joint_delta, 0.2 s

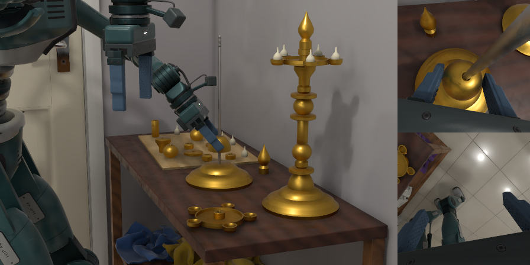R joints 93 95 -87 129 -86 95 -127, 301 -389 1020, 1 0 -100, -33 -94 -1, 110. L joints 53 37 -89 107 16 -64 76, 493 100 819, 63 -13 -76, -17 -98 2, 57. Torso joints 424. Base. Camera 341 -1462 1199, 6 97 -22, 100 -7 0

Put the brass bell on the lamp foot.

R500500500500500500500500 L477490496468475524506490 B500500500
